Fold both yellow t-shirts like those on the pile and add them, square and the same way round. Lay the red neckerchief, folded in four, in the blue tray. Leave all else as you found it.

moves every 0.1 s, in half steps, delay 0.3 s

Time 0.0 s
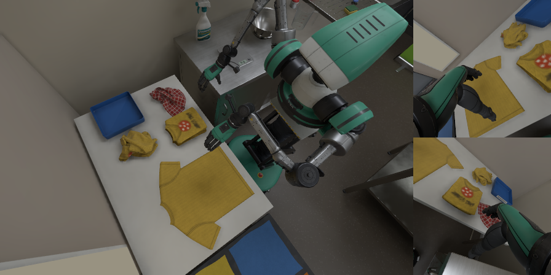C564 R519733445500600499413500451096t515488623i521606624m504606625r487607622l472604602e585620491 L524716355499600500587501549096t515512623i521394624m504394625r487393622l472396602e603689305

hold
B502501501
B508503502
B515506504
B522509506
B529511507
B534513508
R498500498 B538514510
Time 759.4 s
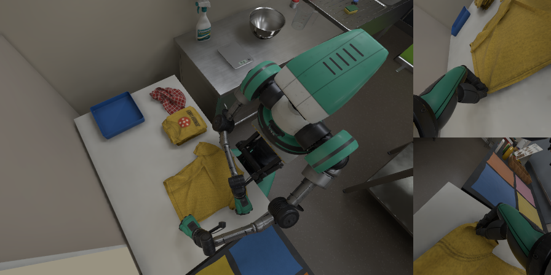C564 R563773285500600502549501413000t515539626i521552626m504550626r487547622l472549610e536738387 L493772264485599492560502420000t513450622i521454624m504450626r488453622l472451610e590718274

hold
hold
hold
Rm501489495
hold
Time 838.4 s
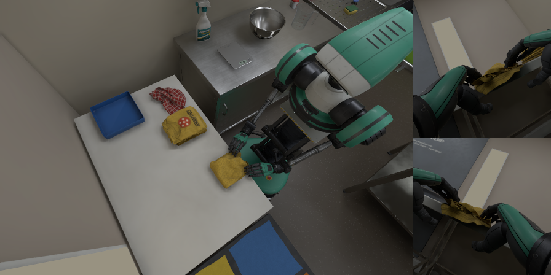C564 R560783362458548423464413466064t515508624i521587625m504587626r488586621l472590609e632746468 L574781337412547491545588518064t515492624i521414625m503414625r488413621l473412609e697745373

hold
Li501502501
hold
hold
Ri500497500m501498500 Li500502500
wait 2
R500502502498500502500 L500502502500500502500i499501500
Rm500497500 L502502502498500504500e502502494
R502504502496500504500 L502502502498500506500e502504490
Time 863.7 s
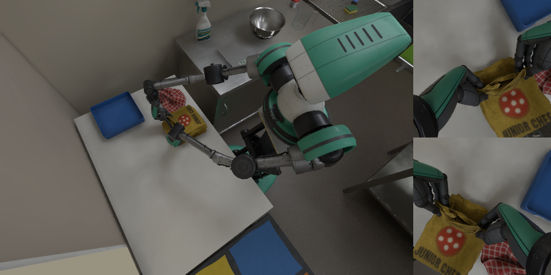C564 R461755402571570507441565453004t514533625i522552626m504552626r488547622l472549609e521696433 L475752380536571561569436535001t514466625i521449626m501450626r488453622l473451609e548693315

hold
R500500500 L500502500500500498500
L500500500
R500500502500500498500
hold
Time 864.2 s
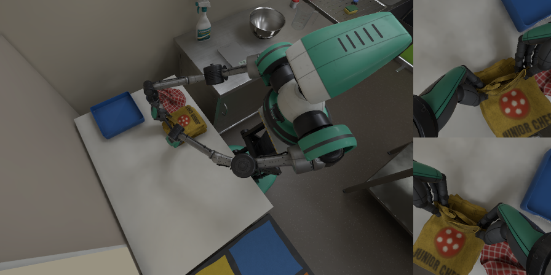C564 R461756402571570507440565453004t514533625i522552626m504552626r488547622l472549609e520696433 L474754379536571561568435535001t514466625i521449626m501450626r488453622l473451609e548692315

hold
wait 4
Rt504529488i498486494m500495496r499505500l499504501 Lt504472488i499512495m503505497r499496500l498495501
Rt502509496i499504499m499508499r499512500l499515501 Lt502493496i500496499m502492499r499487502l497484501
Rt501492499i499517499m500513499r500521500l500522500 Lt501510499i499483499m501484499r499479502l499479500
Rt501488500i499516500m500516500r500515500l501516499 Lt501514500i499484500m501486500r500481500
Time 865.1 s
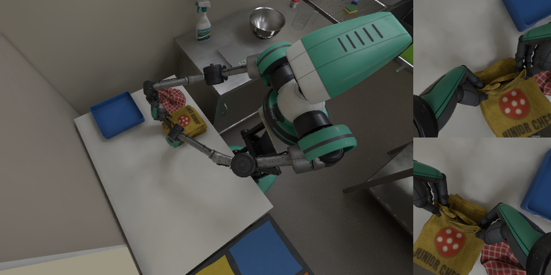C564 R461756402572569507441566453004t514533625i522552626m504552626r488547622l472549610e520695432 L475754380536571561568435535002t514466625i521449626m502450626r488453622l473451610e548692315

Rt500486500i499515498m500513499r501508499l501506499 Lt500515501i499484499m501486500r501488499
R502498498t500494500i500506499m500506500r501506499l501504499 Lt500506500i500494500m501493500r501495498l502495499
Rt500499500i500501500 Lt500501500r500499499l501497499
Rr500503500 Lt500499500i500501500
Li500501500
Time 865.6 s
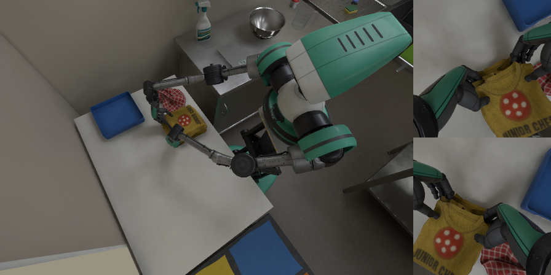C564 R461756402572569507441566453034t515522624i521571625m504571625r487568621l472570610e520695432 L474754379536571561568435535034t515478625i521428625m504430625r488429622l471429610e548692315

hold
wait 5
R494500504498500504500 L502498492498500504500
R486498508498500508500 L503498484494498506500
R480496515496502510500 L505498476492496508500e501494462
R477494519496502514500 L507496472490496508500
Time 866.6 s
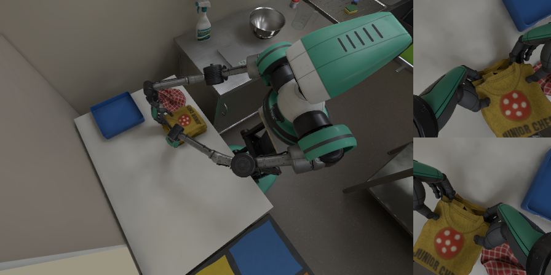C564 R461756402572569507441566453034t515522624i521571625m504571625r488572621l473573609e520695432 L475754379536571561568435535034t515478625i521429626m504429625r487429621l472427609e548692315

R477494521495502516500 L509496470488496510500
R481494521495500516500 L513494474488498510500
R485490525495500516500 L515490475486498512500
R489486526495500518500 L517486475484498513500
R491482526495500520500 L519482475484500513500
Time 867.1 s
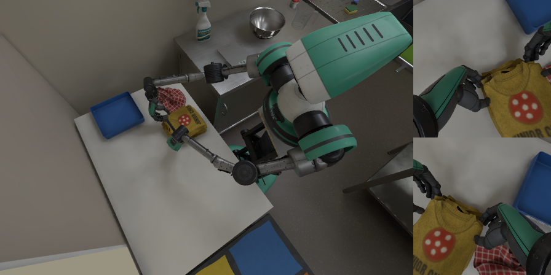C564 R455756406563577503433556452034t515522624i521571625m504571625r488572621l473573609e521696437 L476753373528579555572445542034t515478625i521429626m504429625r487429621l472427609e549691304

R491478526497498520500 L521478479484500513500
R493474522497498520500 L518474485482500513500
R495474516495498520500 L516474489482500511500
R498476512495500518500 L514474498486500510500
R500476512494500514500 L514474502488502510500
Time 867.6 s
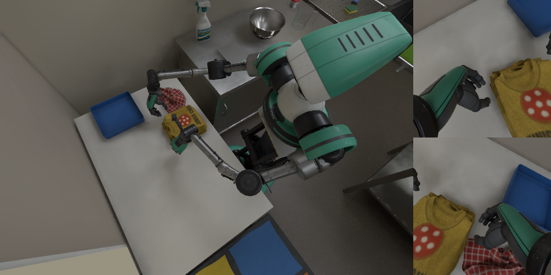C564 R451752413549587500425542449034t515522624i521571625m504571625r488572621l473573609e526700448 L480749366517588544577460550034t515478625i521429626m504429625r487429621l472427609e551688295

R504474512494500512500 L514474504488502508500
R508472510496498512500 L514472504490500508500
R512472510496498514500 L516472507490500508500e494480498
R514470512494498514500 L516472507488502508500e492476502
R518470513494498512500 L516470509488502508500
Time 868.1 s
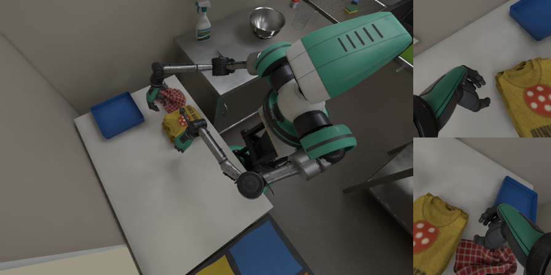C564 R450746416535593495420528447034t515522624i521571625m504571625r488572621l473573609e532703457 L484742365509594532580474554034t515478625i521429626m504429625r487429621l472427609e550684293

R518468511496500512500 L516468509490502510500
R518472511496500510500e527496535 L518472509490500508500
R518474509496498510500 L516474507492500506500
R514480508496498508500 L512480508494500506500
R510488504 L510488506496500504500
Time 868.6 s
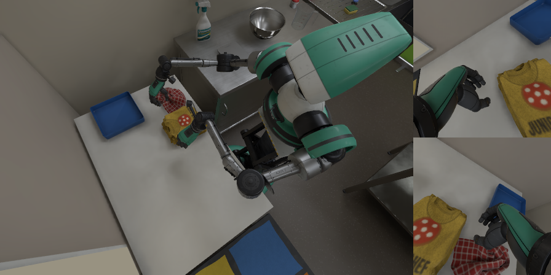C564 R453738419523597492417515446034t515522624i521571625m504571625r488572621l473573609e539704466 L488735367500597523583487555034t515478625i521429626m504429625r487429621l472427609e549679294

R504494502
R502498500500500500500 L500496500
hold
hold
hold
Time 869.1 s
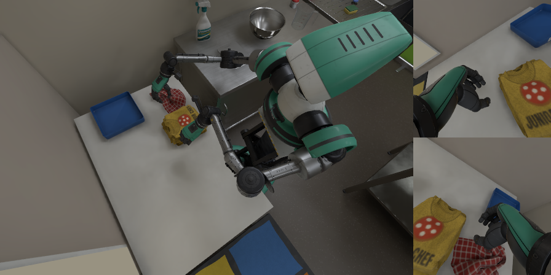C564 R456734421518598490417510445034t515522624i521571625m504571625r488572621l473573609e542704470 L490731368497598519583492556034t515478625i521429626m504429625r487429621l472427609e548678295

Lt515494500i501490501m499495501r500499500
Lt539475493i502465497m499477504r499487502l499496500
Lt549455477i504442482m500444496r498461499l495483498
Lt534442462i504446474m501432479r496444488l491468490
Lt501442456i503470480m501449474r496447476l490461481
Lt488463471i501489491r498468479l494471481
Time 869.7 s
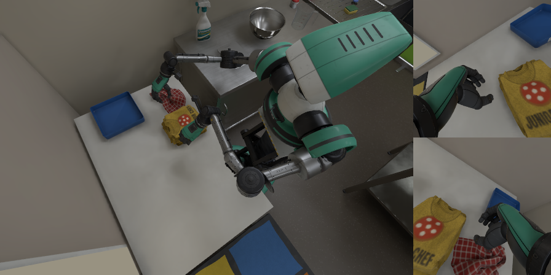C564 R456734421518598490417510445034t515522624i521571625m504571625r488572621l473573609e542704470 L490731368497598519583492556041t545463622i523403625m503411629r487419623l471424609e548678295

Li501494493m500491492
Lt493495497r500495495l499495494
L500500500500502500500l499497497
R498498502498498502500 L502500502498506502500t498500501r500498497
R498498504498494502500 L502500506496512504500t500500501
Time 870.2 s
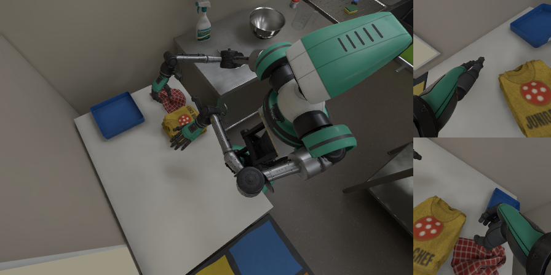C564 R456734421518598490417510445034t515522624i521571625m504571625r488572621l473573609e542704470 L490731368497598519583492556030t558397574i526359599m504347602r483356599l461379588e548678295

R498500506500490504500 L504500510496518508500
R498500506500488504500 L504500514496524510500r500499498
R498500508498486504500 L505500516496526510500
R498500508498486506500 L505502516496526510500
R498500508498486506500 L505502518494526510500
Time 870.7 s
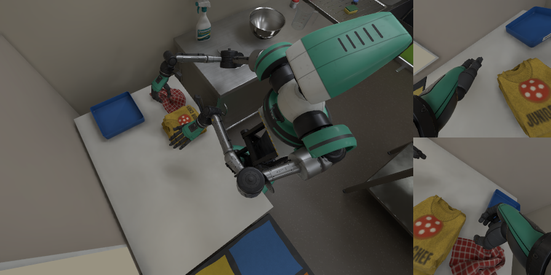C564 R455734422517598490419508442034t515522624i521571625m504571625r488572621l473573609e542704470 L490731369495598517587495549030t556396575i527357597m504346602r483356600l460377585e548677294

R500502508498486504500 L507502518494526510500e500490496
R500502510498486504500 L505504520496526510500
R500502510500488506500 L505504518496526510500
R500502508500488506500 L507504520496526510500
R500502508498486504500 L505502520496526512500
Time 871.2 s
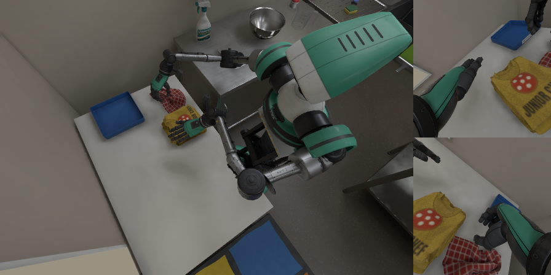C564 R455734424514599490427503432034t515522624i521571625m504571625r488572621l473573609e542704470 L491732374490598514596506526030t556396575i527357597m504346602r483358601l460377585e549676293

R500502508498486504500 L505504522496526510500
R500502510498486504500 L505506522494526510500
R502504510498486504500 L505506522494528510500e498494500
R502502508498486506500 L507506522496528510500e500492496
R502504508500486506500 L507504522496526510500
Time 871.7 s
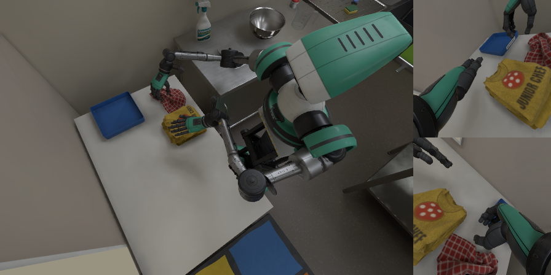C564 R455735426510599491437499423034t515522624i521571625m504571625r488572621l473573609e542703470 L492733380484598513599517500030t556396575i527357597m504346602r483358601l460377585e549676292

R502502508500486504500 L505504522496526510500
R502504508498484504500 L505508524498526510500
R502504510496482504500 L505510524502526510500
R502506510494480504500 L505512524504526510500
R504508510494478504500 L505514524504526510500
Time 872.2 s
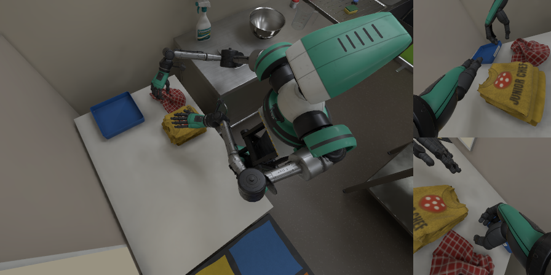C564 R455736428507599490446496416034t515522624i521571625m504571625r488572621l473573609e542704470 L493735385478597513594524477030t556396575i527357597m504346602r483358601l460377585e549675292

R504510510494478506500 L505518524504526510500e504512496
R506510510496480506500 L505520526506526510500e502514500
R506512510496480504500 L505524528506526510500e504520502
R506514512496478504500 L505526528506526510500e504526504
R506514512494478504500 L505526530504528510500
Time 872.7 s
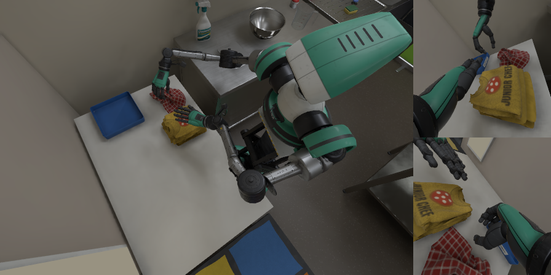C564 R456738431504599486463489408034t515522624i521571625m504571625r488572621l473573609e541703469 L494738392473594521583533456030t556396575i527357597m504346602r483358601l460377585e550678291

R508518512494478504500 L505530530504528510500
R506516510494478504500 L503528530506526512500
R508518510496480504500 L505530530506524510500
R508514510496482504500 L505528528504524508500
R508512510496484504500 L505524524504522508500
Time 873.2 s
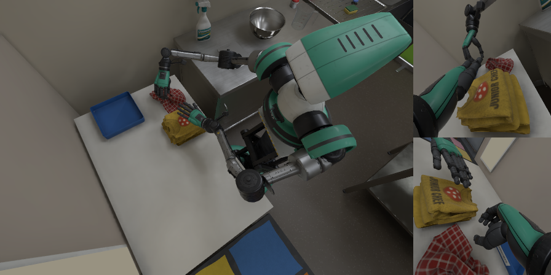C564 R458743434503598482484482403034t515522624i521571625m504571625r488572621l473573609e539703467 L495746401471590532565543437030t556396575i527357597m504346602r483358601l460377585e551686294

R506510508498486504500 L503520518504516506500
R504508506498490502500 L502514514502510504500
hold
L500500502
hold
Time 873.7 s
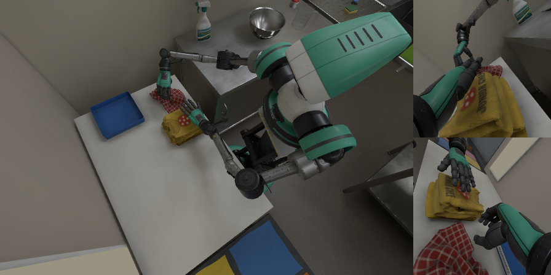C564 R460746436502598479500479402034t515522624i521571625m504571625r488572621l473573609e537702465 L496752407472587541549549428030t556396575i527357597m504346602r483358601l460377585e552693298

hold
L500504500
L498508500
L498514502
L498520504502500500500
L498522502
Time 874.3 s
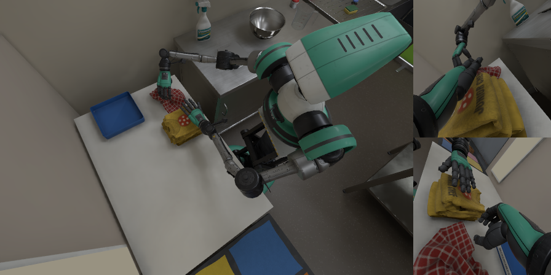C564 R460747436502598478501478402034t515522624i521571625m504571625r488572621l473573609e537702465 L496753408472587541548550427030t556396575i527357597m504346602r483358601l460377585e552694298

L498522502
L496520502
L498522504
L498520502
L498522502
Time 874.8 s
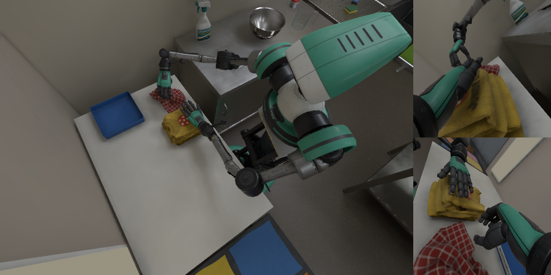C564 R460747436502598478501478402034t515522624i521571625m504571625r488572621l473573609e537702465 L495758409472587542548550428030t556396575i527357597m504346602r483358601l460377585e554698300

L496518502
L498516502
L498510502
L498508502
L500504500
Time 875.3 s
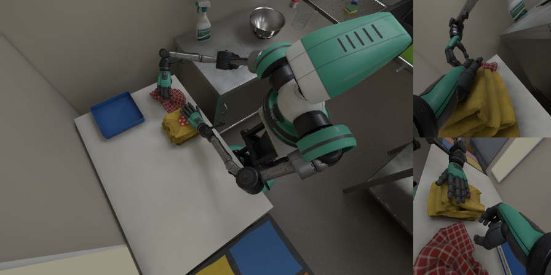C564 R460747436502598478501478402034t515522624i521571625m504571625r488572621l473573609e537702465 L494764410472587542548550428030t556396575i527357597m504346602r483358601l460377585e556704303

hold
hold
hold
hold
hold
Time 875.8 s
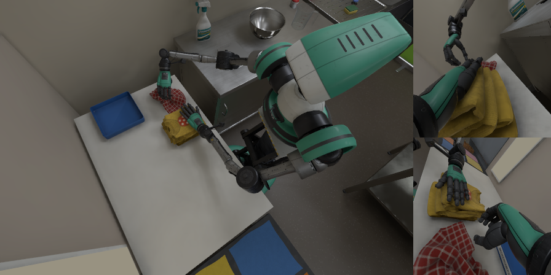C564 R460747436502598478501478402034t515522624i521571625m504571625r488572621l473573609e537702465 L494766410472587542548550428030t556396575i527357597m504346602r483358601l460377585e556705303

hold
L500502500
L500508502
L500512502
L500514500
L500514500
L500514500
L500514500
L500514500
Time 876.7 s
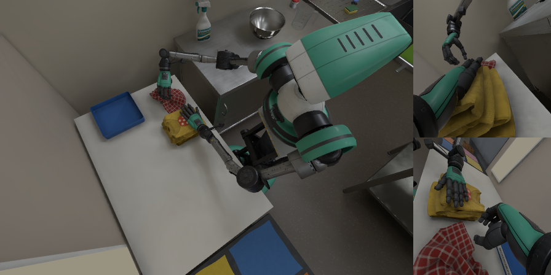C564 R460747436502598478501478402034t515522624i521571625m504571625r488572621l473573609e537702465 L494768410472587542548550428030t556396575i527357597m504346602r483358601l460377585e558707305

L500514500
L500512500r499496495
L500510500r499496494
L500510500r499496494
L500510500t501500500r499497495l500500499
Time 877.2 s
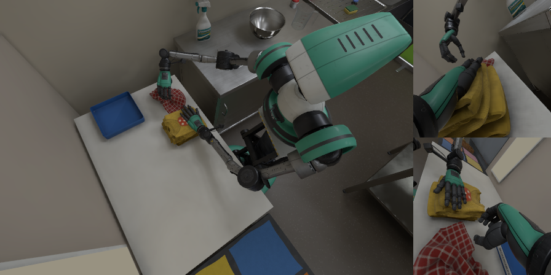C564 R460747436502598478501478402034t515522624i521571625m504571625r488572621l473573609e537702465 L494772410472587542548550428030t556396575i527357596m504346602r483358601l460377585e559710306

L500510500r499497494l500500499
L500510500t501500500i500500501m500500499r499497494l500500499
L500510500t501500499r499496493l500499497
L500512500t499500500r499495491l500500498
L500512500r499495490l500500498
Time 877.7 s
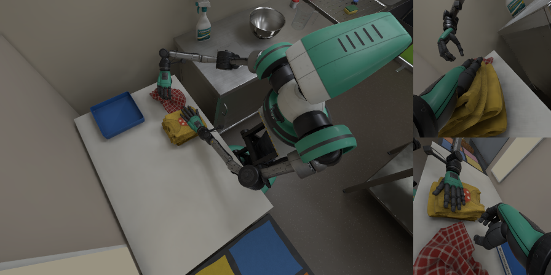C564 R460747436502598478501478402034t515522624i521571625m504571625r488572621l473573609e537702465 L494774410472586542548550428030t557396574i527356596m504346602r482355598l460378587e560711307

L500512500500500500500t499500500r500495490l500500497
Lm500500501r501501500l499498494
Li499502502r501505508
Lr501507510l499496495
Lm500501500r500503505l500499500
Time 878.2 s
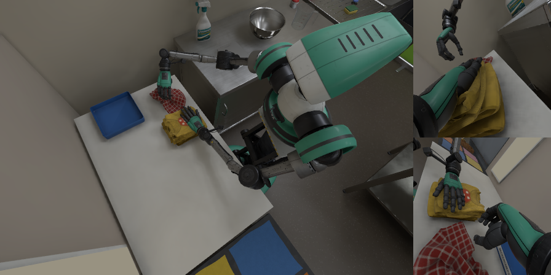C564 R460746436502598478501478402034t515522624i521571625m504571625r488572621l473573609e537702465 L494775410472586542548550428030t555396574i527356596m504346601r481350588l460378585e561712308

Li500501501m500500499r500502503l500501502
Lm500501500l501502504
Lm500501501l500502503
Ll500502503
Ll500502503
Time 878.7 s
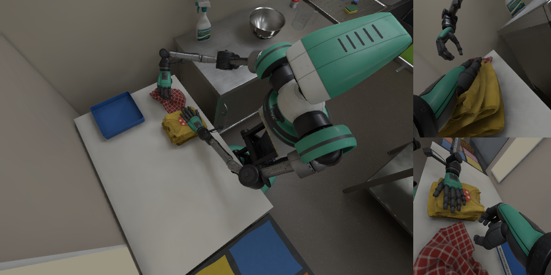C564 R460746436502598478501478402034t515522624i521571625m504571625r488572621l473573609e537702465 L494775410472586542548550428030t555396574i526357597m504346601r482355597l460375581e560712308

Lt501500500i501501501l501502503
Lm500499500
hold
Li500500501r500501501
Lm500500499
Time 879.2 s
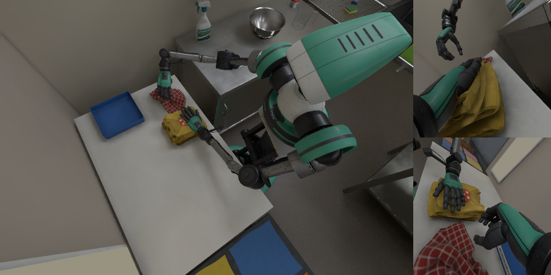C564 R460746436502598478501478402034t515522624i521571625m504571625r488572621l473573609e537702465 L493775410472586542548550428029t556396574i527357597m504347602r482355597l460377585e560712308

Lt500500501
Lm500499498
Li500501501l500500502
Lt501501500i500501500m500498497
L500512498t500500499
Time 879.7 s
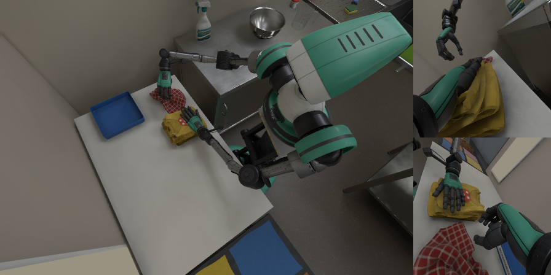C564 R460746436502598478501478402034t515522624i521571625m504571625r488572621l473573609e537702465 L494775410472586542548550428030t556396574i527356597m504347603r482356598l460377585e561712308

L500514498t500499500i500501500m500498496
L502516498m500498496
L502518498i499501499m500498495r500499500
Li499500498m500497493
L500516498t501500500i500499495m500497493
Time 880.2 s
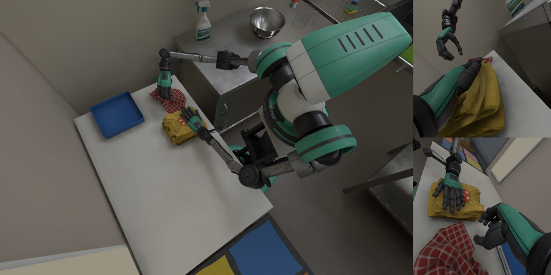C564 R460746436502598478501478402034t515522624i521571625m504571625r488572621l473573609e537702465 L493775410472586542547551428029t556396574i527358599m504347603r482356598l460377585e561712309

L500518498m500500499
Lt499500500m500499501r500501501
Li501497498
L500518500i500500502m500502504r500501500
Li500499500m500504505r500501501
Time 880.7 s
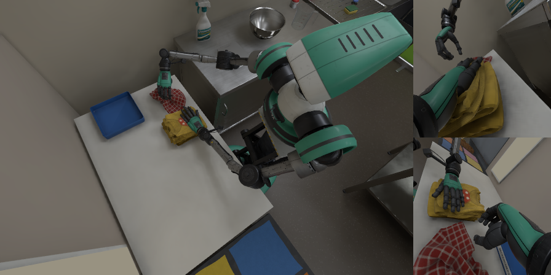C564 R460746436502598478501478402034t515522624i521571625m504571625r488572621l473573609e537702465 L494776410472587542548550428031t557396574i526356594m504344596r482354597l460377585e561712309

Lt502501501i500503504m500504505r500501501
Li500503505
Li500504505
Li500503504r500501501
Lt501500500
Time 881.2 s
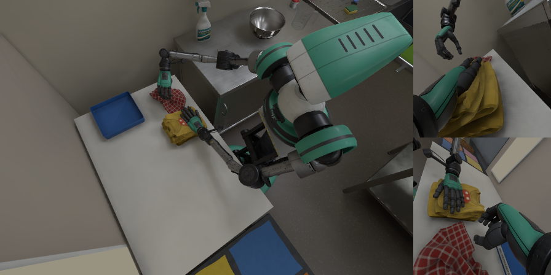C564 R460746436502598478501478402034t515522624i521571625m504571625r488572621l473573609e537702465 L494776410472587541548550428030t556396575i527355594m504347602r482355597l460377585e560712309

Ll500502501
Lt499500500
Ll501502501
hold
Lt501500500l501502502
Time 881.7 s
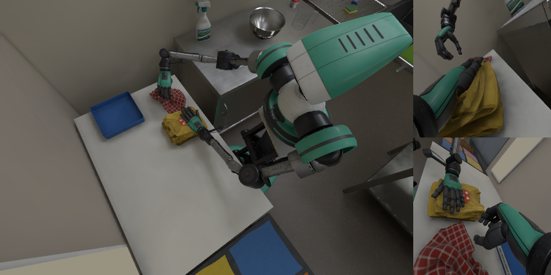C564 R460746436502598478501478402034t515522624i521571625m504571625r488572621l473573609e537702465 L494776410472587542548550428030t556396575i527357597m504347603r482355597l460377585e561712309

L498500500500500500500l500502503
L500500500i500501501
L500498498502498502500m499500500
L502484498504498502500t501500499l500500501
L502468498
L502456498502498500500t499500500m500499499
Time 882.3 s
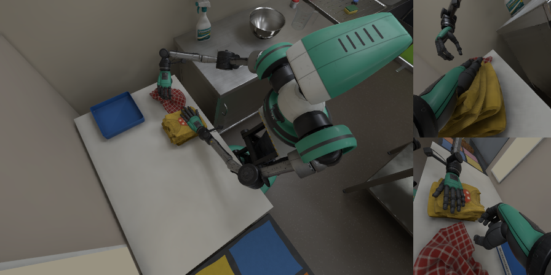C564 R460747436502598478501478402034t515522624i521571625m504571625r488572621l473573609e537702465 L493775410472587541547550427029t556396575i527357598m505347603r482355598l460379586e560711308

L500452498500496500500i500499499l500499499
L502452498500494500500r500499500
L506452496500492500500
L510454490500490498500l500500499
L510456486498490498500r500500499
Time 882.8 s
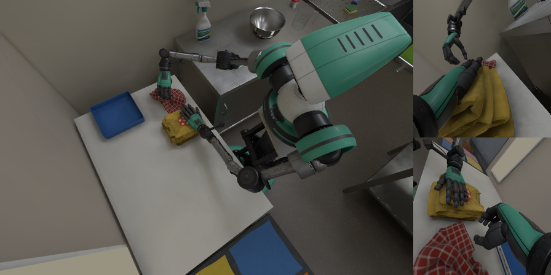C564 R460746436502598478501478402034t515522624i521571625m504571625r488572621l473573609e537702465 L494766410471586542549551429029t556396574i527358598m504346602r482356598l460378587e558707304

L510462486498490498500r500501500
L509470484498488498500
L511474482500486496500e499484480
L513476480500484494500r500499500
L513478476498482494500
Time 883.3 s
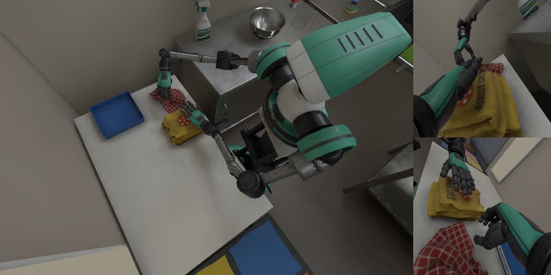C564 R460746436502598478501478402034t515522624i521571625m504571625r488572621l473573609e537702465 L496754407468587538556550434030t556396574i527357597m504346602r482356598l460377585e556699296

L515480473498482494500
L517480471500482496500r500499499
L517480467500482496500r500499498
L519482463498484494500
L519484461498484494500
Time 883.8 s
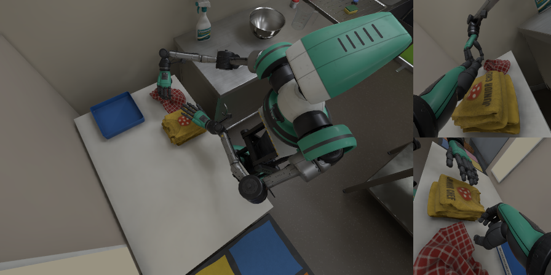C564 R460747436502598478501478402034t515522624i521571625m504571625r488572621l473573609e537702465 L500748400467589532568546443030t556396574i527357597m504346602r482355597l460377585e557697290

L521486459498482494500r500499498e513494472
L523488457500482494500e513494472
L523490455500482496500
L522492453498484496500
L523494455498484496500r500497497
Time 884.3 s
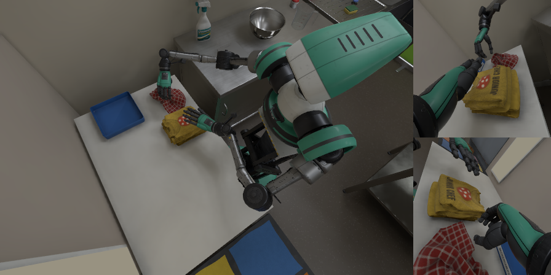C564 R460747436502598478501478402034t515522624i521571625m504571625r488572621l473573609e537702465 L505744390466590526578543455030t556396574i527357597m504346602r483357600l460377585e561697283

L519496461498486496500
L515498471500490496500r500497497
L509500480r500498498
L506500490498498498500e502492494
L502500496e496492500
